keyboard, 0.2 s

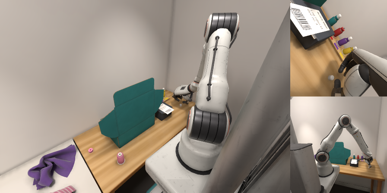R 299 633 915, 24 92 30, -77 -1 63, 12, tips 24 43 155, 25 91 157, 9 61 105, -14 57 93, -31 55 84. Base. Camera 675, -1 53 85, 100 1 0

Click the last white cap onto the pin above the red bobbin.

> f1
